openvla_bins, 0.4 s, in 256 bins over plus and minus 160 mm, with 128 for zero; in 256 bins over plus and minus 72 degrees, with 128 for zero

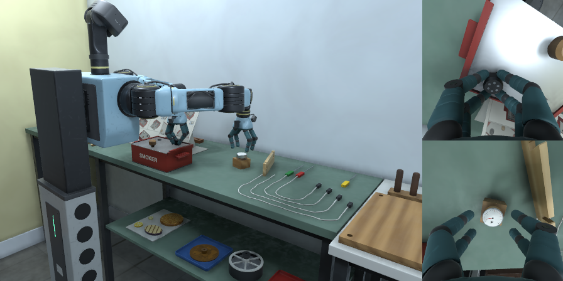R 137 26 1474, 0 96 27, 73 18 -65, 60, tips 19 -38 131, 19 38 131, -19 38 131, -19 -38 131. L -150 1 1508, 0 97 26, -97 -7 24, 12, tips 19 14 130, 19 -14 131, -19 -9 130, -19 11 130. Base. Camera 502, 1 -97 -26

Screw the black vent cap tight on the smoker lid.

128 128 128 128 128 128 139 128 128 128 128 128 128 128 128 128 128 128 128 128 128 128 128 129 128 0 128 128 128 128 128 128 128 127 129 128 129 128 128 128 128
